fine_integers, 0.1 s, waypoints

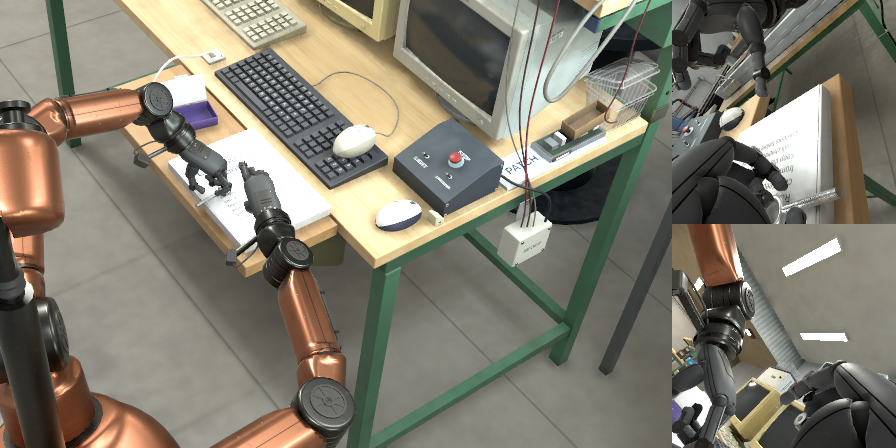R 523 338 116, 24 83 -51, 14 49 86, 43, tips 12 0 105, 13 74 105, 5 37 63, -8 33 55. L 501 423 32, 6 -7 -100, -62 78 -9, 10, tips 15 -24 90, 15 -55 92, 6 -37 62, -8 -34 55. Camera -230 -808 1399, 46 54 -71, 80 -59 8
52290,33753,11618,3621,25846,14707,4307,1248,-26,10461,1257,7389,10500,505,3694,6298,-817,3348,5549,50094,42260,3185,-10230,29308,-1339,992,1495,-2371,9049,1472,-5541,9168,558,-3705,6244,-832,-3353,5544

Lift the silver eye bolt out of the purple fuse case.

52305,33759,11614,3615,25841,14702,1739,1243,1833,10449,1252,5716,10512,524,3688,6301,-817,3347,5536,50109,42326,1704,-10242,29302,-1341,878,1503,-2350,9051,1470,-5447,9158,558,-3707,6255,-832,-3353,5554
